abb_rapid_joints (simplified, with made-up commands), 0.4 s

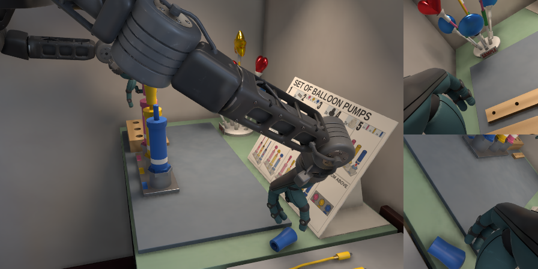R joints 46 35 -69 40 101 -66 -124, 531 -352 816, 17 -12 -98, -35 92 -18, 43, tips 15 18 124, 24 76 126, 6 76 125, -10 40 66. L joints -44 15 12 126 11 -48 13, 297 353 895, -1 -1 -100, -98 -18 1, 61, tips 15 -9 125, 23 -84 126, 6 -85 126, -10 -40 66. Torso joints 531. Base. Camera 176 -911 1285, 25 89 -38, 96 -27 -1
T_ROB_R: MoveAbsJ [45.9,34.7,-69.3,40.0,101.4,-65.6,-124.0], v10, fine, tool0;
T_ROB_R: g_MoveTo 43.2;
T_ROB_R: Set_thumb [15.3,17.8,124.1];
T_ROB_R: Set_index [24.0,76.0,125.5];
T_ROB_R: Set_middle [6.3,76.0,125.0];
T_ROB_R: Set_ring [-9.8,39.8,66.0];
T_ROB_L: MoveAbsJ [-43.5,14.7,11.7,125.7,11.2,-47.8,13.1], v10, fine, tool0;
T_ROB_L: g_MoveTo 60.8;
T_ROB_L: Set_thumb [15.0,-8.7,124.6];
T_ROB_L: Set_index [23.4,-84.5,125.5];
T_ROB_L: Set_middle [6.1,-84.5,125.7];
T_ROB_L: Set_ring [-9.9,-40.1,65.9];
Set_torso [531.0];
Set_base [0.0,0.0,0.0];

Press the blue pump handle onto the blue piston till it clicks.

T_ROB_R: MoveAbsJ [45.6,37.2,-72.2,43.2,103.9,-63.5,-123.1], v40, fine, tool0;
T_ROB_R: g_MoveTo 43.4;
T_ROB_R: Set_thumb [15.0,17.1,124.0];
T_ROB_R: Set_ring [-9.8,39.8,66.1];
T_ROB_L: MoveAbsJ [-43.6,14.7,11.7,125.8,11.1,-47.8,13.1], v10, fine, tool0;
T_ROB_L: Set_thumb [15.3,-8.3,124.5];
T_ROB_L: Set_index [23.4,-84.6,125.5];
T_ROB_L: Set_middle [6.1,-84.4,125.7];
T_ROB_L: Set_ring [-9.9,-40.2,65.7];
Set_base [0.0,-0.1,0.0];
